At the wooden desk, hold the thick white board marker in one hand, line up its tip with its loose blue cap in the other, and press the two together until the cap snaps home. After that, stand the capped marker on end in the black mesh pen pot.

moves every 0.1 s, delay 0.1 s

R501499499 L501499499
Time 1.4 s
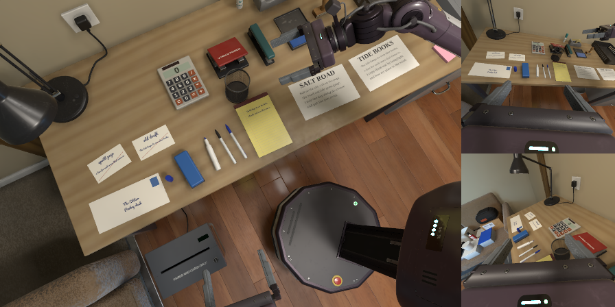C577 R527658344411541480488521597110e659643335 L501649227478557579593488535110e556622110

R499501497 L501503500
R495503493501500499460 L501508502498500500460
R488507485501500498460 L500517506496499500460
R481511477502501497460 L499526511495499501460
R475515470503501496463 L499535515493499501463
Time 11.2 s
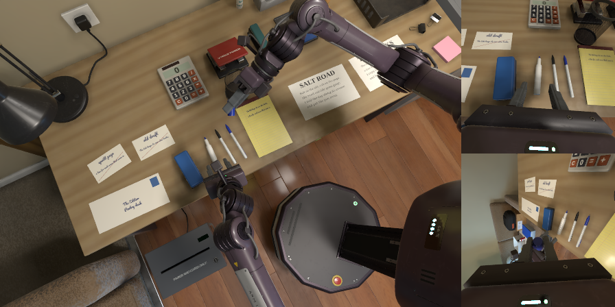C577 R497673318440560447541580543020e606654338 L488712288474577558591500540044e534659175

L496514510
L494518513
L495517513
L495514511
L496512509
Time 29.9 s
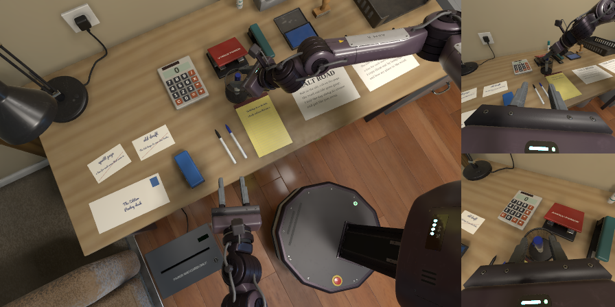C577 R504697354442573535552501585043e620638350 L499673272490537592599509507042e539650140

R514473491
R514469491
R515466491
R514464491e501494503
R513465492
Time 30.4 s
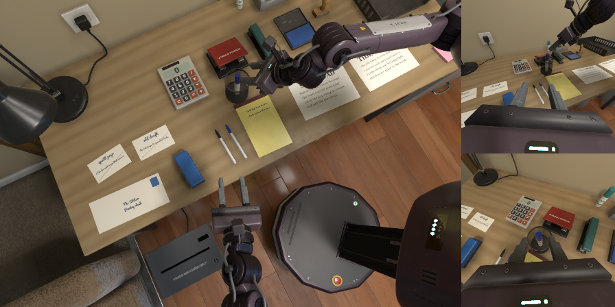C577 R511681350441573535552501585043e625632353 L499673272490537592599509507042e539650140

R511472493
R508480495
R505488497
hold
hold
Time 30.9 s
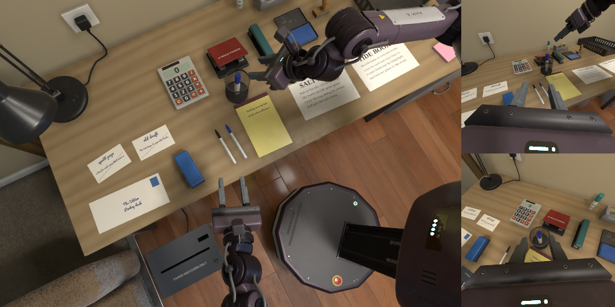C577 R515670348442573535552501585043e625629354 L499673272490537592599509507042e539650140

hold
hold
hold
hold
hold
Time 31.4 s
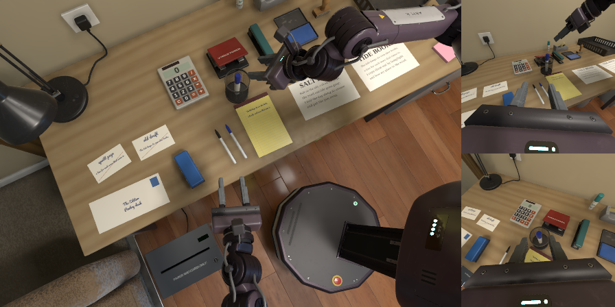C577 R515670348442573535553501585043e624629354 L499673272490537592599509507042e539650140

hold
hold
hold
hold
hold
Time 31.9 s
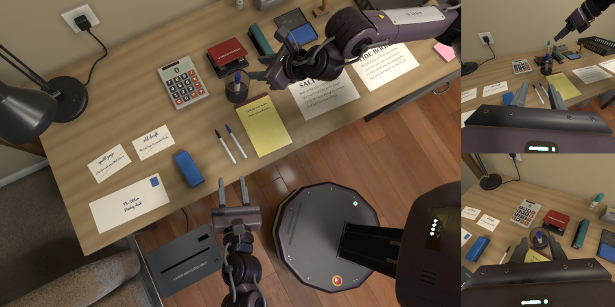C577 R515670348442573535553501585043e624629354 L499673272490537592599509507042e539650140

done
